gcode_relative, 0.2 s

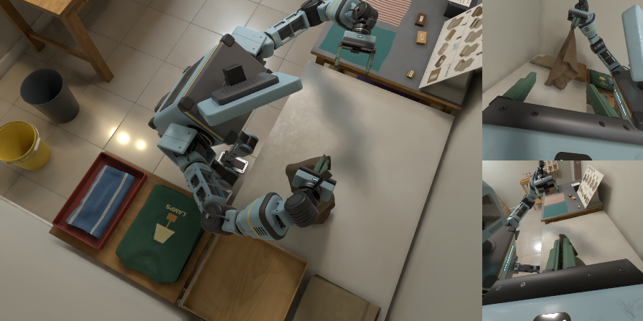R 546 -166 482, -1 90 -43, 100 1 0, 5. L 489 244 418, 19 -96 -20, -98 -20 0, 98. Base. Camera 556 -629 1543, -21 31 -93, 88 47 -4

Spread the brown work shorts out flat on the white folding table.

T1 G91 G1 X-2.7 Y0.0 Z0.5 A0.0 B-0.1 C0.5 S4.1
T2 G91 G1 X8.0 Y-8.6 Z-3.0 A0.0 B0.0 C-2.0 S91.0
